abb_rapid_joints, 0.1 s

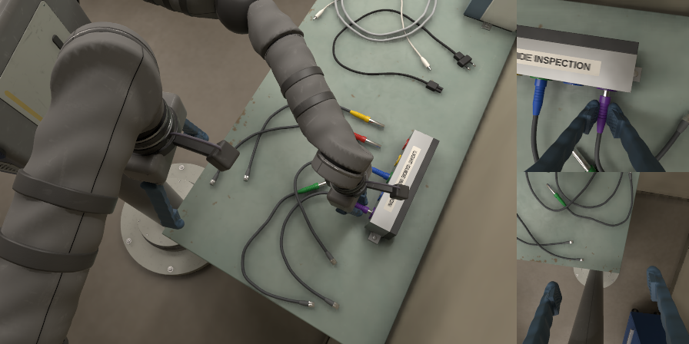R joints 111 40 -78 116 -112 132 -146, 391 -139 328, 0 0 -100, 0 -100 0, 124. L joints 85 -2 -98 52 -128 86 -166, 691 -44 38, 28 1 -96, -31 -95 -10, 11. Camera 570 -287 829, -13 33 -93, 98 21 -7
T_ROB_R: MoveAbsJ [111.0,39.6,-78.1,116.4,-111.6,131.7,-146.1], vmax, fine, tool0;
T_ROB_R: g_MoveTo 124.0;
T_ROB_L: MoveAbsJ [84.9,-1.6,-97.8,52.0,-128.4,85.6,-166.3], vmax, fine, tool0;
T_ROB_L: g_MoveTo 10.9;

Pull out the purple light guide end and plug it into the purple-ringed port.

T_ROB_R: MoveAbsJ [111.0,39.7,-78.2,116.3,-111.6,131.7,-146.2], vmax, fine, tool0;
T_ROB_L: MoveAbsJ [84.6,-3.5,-97.5,47.7,-127.9,84.4,-168.3], vmax, fine, tool0;
T_ROB_L: g_MoveTo 0.3;
